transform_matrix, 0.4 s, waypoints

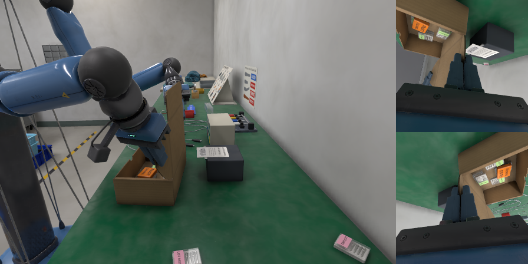R 670 -105 160, 4 51 -86, -100 5 -2, 6. L 578 211 164, 41 -56 -72, 82 58 2, 6. Base. Camera 912 -492 381, -34 88 -34, 94 35 -1
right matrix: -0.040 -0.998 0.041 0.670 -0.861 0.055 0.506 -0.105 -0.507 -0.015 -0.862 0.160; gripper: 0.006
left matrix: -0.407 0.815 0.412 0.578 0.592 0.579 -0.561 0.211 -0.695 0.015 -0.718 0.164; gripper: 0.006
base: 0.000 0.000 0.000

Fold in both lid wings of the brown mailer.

right matrix: -0.408 -0.878 0.250 0.647 -0.757 0.478 0.445 -0.097 -0.510 -0.007 -0.860 0.160; gripper: 0.000
left matrix: -0.617 0.487 0.619 0.562 0.356 0.873 -0.332 0.192 -0.702 0.015 -0.712 0.162; gripper: 0.000
